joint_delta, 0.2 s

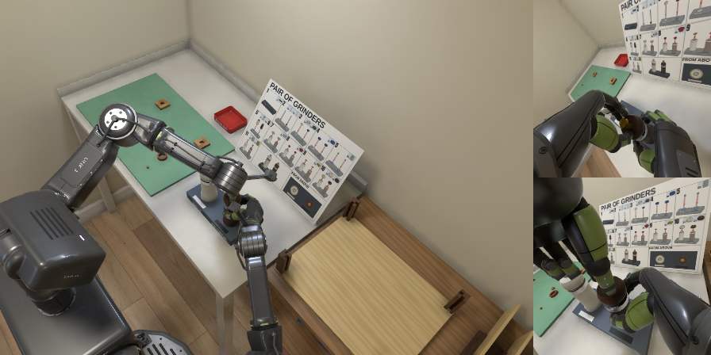R joints 53 20 -53 100 -130 54 -108, 519 93 109, -12 78 -61, 99 15 0, 41, tips 15 17 124, 24 73 125, 6 73 124, -10 43 56, -22 42 51. L joints 117 14 -109 89 87 -103 127, 515 101 179, 1 0 -100, -50 -86 -1, 28, tips 15 -25 124, 23 -68 125, 7 -68 125, -10 -40 66, -21 -39 60. Torso joints 322. Base. Camera 82 -448 1113, 46 44 -78, 75 -65 7

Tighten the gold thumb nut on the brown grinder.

R500500500500500500500485t501532491i498486497m500485495r500499500l501499501 L506411438341643431669501t500500500i500500500m500500500r500500500l500500500 B500500500
